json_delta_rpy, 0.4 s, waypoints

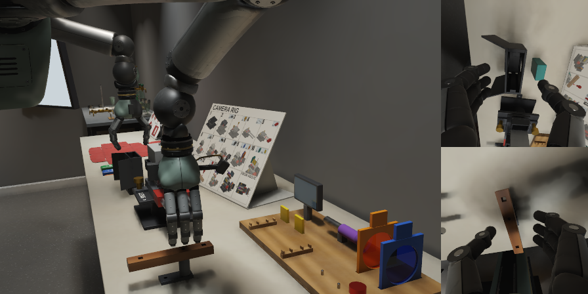R 318 -198 94, -1 1 -100, -31 -95 0, 62, tips 0 -40 145, 23 39 147, 0 39 147, -23 39 147. L 426 428 150, 0 0 -100, 99 -11 0, 78, tips 0 49 145, 23 -47 146, 0 -47 147, -23 -47 147. Base. Camera 28 -872 406, 48 85 -21, 86 -50 -5

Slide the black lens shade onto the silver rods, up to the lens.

{"right": {"position": {"x": 61.0, "y": -68.5, "z": 84.6}, "rotation": {"roll": 10.2, "pitch": 6.8, "yaw": -31.9}, "grip": 0.63, "thumb": {"thumb_x": 0.0, "thumb_y": -9.7, "thumb_z": -0.1}, "index": {"index_x": 0.0, "index_y": 8.9, "index_z": 0.0}, "middle": {"middle_x": 0.0, "middle_y": 8.7, "middle_z": -0.1}, "ring": {"ring_x": 0.0, "ring_y": 8.7, "ring_z": -0.1}}, "left": {"position": {"x": 0.1, "y": -2.7, "z": 0.4}, "rotation": {"roll": 0.1, "pitch": -0.2, "yaw": 0.0}, "thumb": {"thumb_x": 0.0, "thumb_y": 0.1, "thumb_z": -0.1}, "index": {"index_x": 0.0, "index_y": -0.4, "index_z": 0.0}, "middle": {"middle_x": 0.0, "middle_y": -0.4, "middle_z": 0.0}, "ring": {"ring_x": 0.0, "ring_y": 0.2, "ring_z": -0.1}}, "base": {"forward": 0.0, "left": 0.1, "turn_left": 0.0}}
